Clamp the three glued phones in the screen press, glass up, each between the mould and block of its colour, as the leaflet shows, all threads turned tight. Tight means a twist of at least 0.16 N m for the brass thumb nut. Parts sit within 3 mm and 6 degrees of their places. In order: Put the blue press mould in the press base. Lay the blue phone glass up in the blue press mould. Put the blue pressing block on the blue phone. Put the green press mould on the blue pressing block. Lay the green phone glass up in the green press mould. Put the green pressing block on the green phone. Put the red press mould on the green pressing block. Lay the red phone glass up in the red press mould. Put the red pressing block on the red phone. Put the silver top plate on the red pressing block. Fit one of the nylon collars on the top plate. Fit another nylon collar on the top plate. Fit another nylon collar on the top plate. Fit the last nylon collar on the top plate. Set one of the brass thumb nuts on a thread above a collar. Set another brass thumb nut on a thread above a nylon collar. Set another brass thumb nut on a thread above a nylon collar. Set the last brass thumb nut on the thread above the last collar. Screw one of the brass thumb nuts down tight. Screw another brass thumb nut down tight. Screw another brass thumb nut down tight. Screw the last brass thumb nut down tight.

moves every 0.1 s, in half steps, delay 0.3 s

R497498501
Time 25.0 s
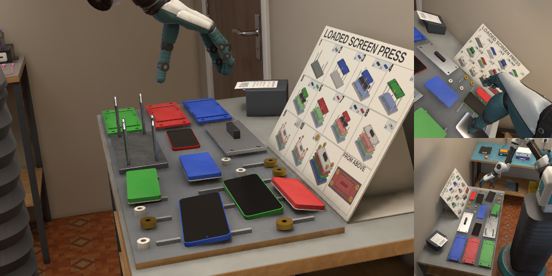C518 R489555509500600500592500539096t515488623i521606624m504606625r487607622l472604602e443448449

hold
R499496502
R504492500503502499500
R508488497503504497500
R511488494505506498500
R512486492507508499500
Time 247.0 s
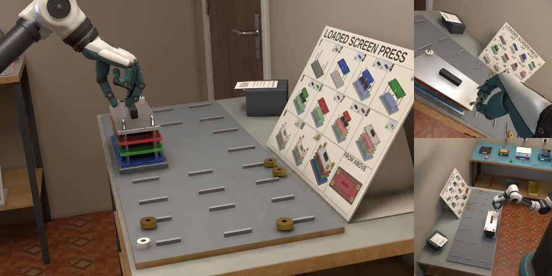C518 R450575542500600500597500524012t515533624i524560625m507560625r490542556l478541551e362564508

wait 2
R495508502
R495520502
R495528502
R496526500
R496520500
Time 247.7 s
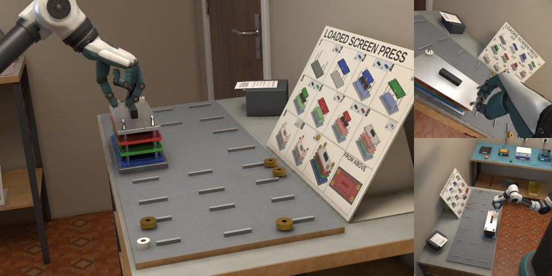C518 R450575542500600500597500524012t515533624i524560625m507560625r490542556l478541551e362565508

R496512500
hold
R497500501
hold
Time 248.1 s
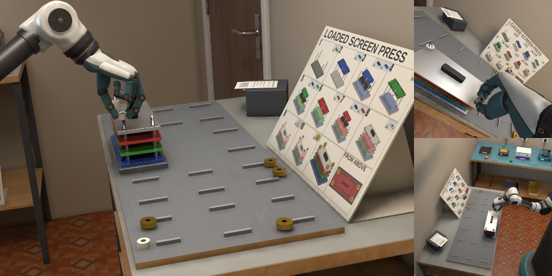C518 R450581542500600500597500524012t515533624i524560625m507560625r490542556l478541551e360566507

hold
hold
R497504501
R497512501
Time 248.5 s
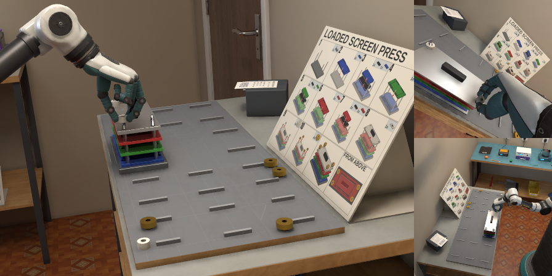C518 R449583542500600500597500524012t515533624i524559625m507560625r490542556l478541551e359567507

R496516500
R497512501
R497506501
hold
hold
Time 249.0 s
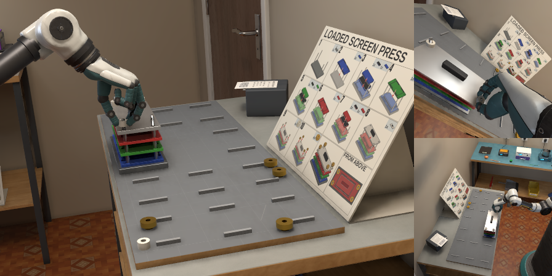C518 R449585542500600500597500524012t515533624i524559625m507559625r490542556l478541551e359567506

hold
Rt501505499i500497499m500497499
Rt501500500i500499500m500499500
Rt500498500i500502500m500502500
Rt500496500i500504500m500504500
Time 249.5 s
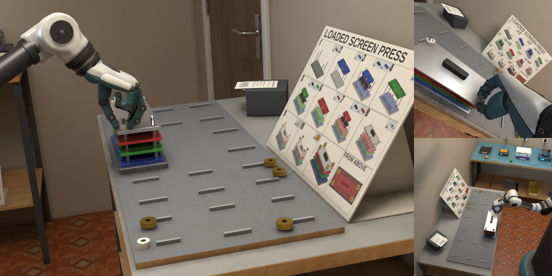C518 R449586542500600500597500524012t515533624i524559625m507559625r490542556l478541551e358568506

Rt500491500i500511500m500511500r500499502l500499501
Ri500510500m500510500r501497503l500499504
Rt500496500m500506500r500499506l500499503
Ri500502500r500500504l501499505
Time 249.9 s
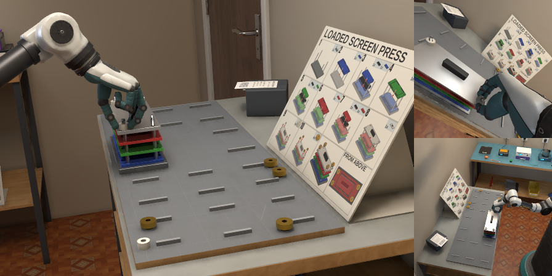C518 R449586542500600500597500524017t515530624i524561625m507562625r490542556l478541551e358568506

Rr500499503
Rr500500502l501499504
R497490501r500501503l500500502
R497480501r500500502
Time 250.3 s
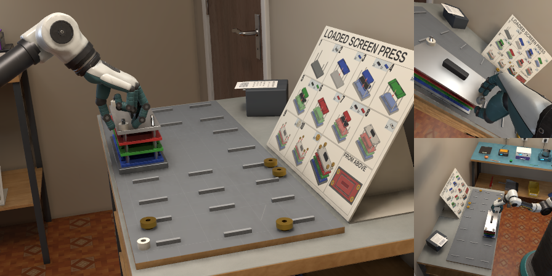C518 R449586542500600500597500524034t515523624i524571626m507571625r490540562l478540555e358568506

R500468489500506500500r500500502
R503462467500512500500
R510466437501522498500
R515482409500532500500
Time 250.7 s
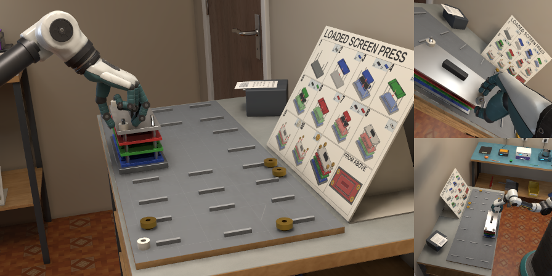C518 R449585542500600500597500524033t515523624i524571626m507571625r490540565l478539559e359567506

R519494393500538500500
R518496391500540500500
R518496391500540500500
R517496393498540499500
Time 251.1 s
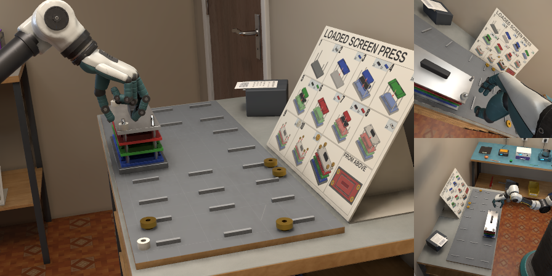C518 R452579530500600501600500509033t515523624i524571626m507571625r490540566l478539559e362567499

R518496391498540499500
R517496393500540500500
R520496392500540500500
R520496392499538502500
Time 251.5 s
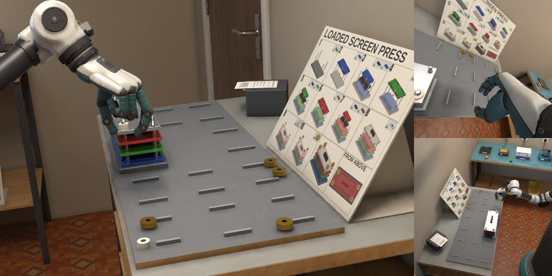C518 R457579506500600501598500480033t515523624i524571626m507571625r490540566l478539559e366567482

R517498393497538501500
R517496393498540499500
R516514401500536500500
R515542415500530500500
